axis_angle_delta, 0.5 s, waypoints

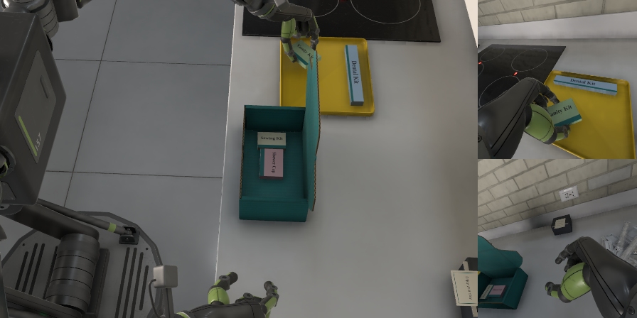R 509 -340 193, 17 80 -57, 98 -21 0, 24, tips 15 20 124, 15 74 126, 6 43 74, -10 40 66, -21 39 60. L 610 293 64, 27 -31 -91, -76 -65 -1, 27, tips 15 -17 124, 15 -74 125, 6 -44 63, -10 -42 56, -22 -41 51. Base. Camera 506 -711 1023, -2 58 -81, 100 5 0

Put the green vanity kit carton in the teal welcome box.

right position: 0.0 0.0 0.0; gripper: 2.4; thumb: 0.0 0.0 0.0; index: 0.0 0.0 0.0; middle: 0.0 0.0 0.0; ring: 0.0 0.0 -0.1; little: 0.0 0.0 0.0
left position: -1.9 -3.5 2.7; rotation: 0.00 0.02 -1.00 5.2; gripper: 1.3; thumb: 0.0 -1.0 -0.1; index: 0.1 1.0 -0.2; middle: 0.0 -0.1 0.0; ring: 0.0 0.0 0.0; little: 0.0 -0.1 -0.1
base: 0.0 0.0 0.0
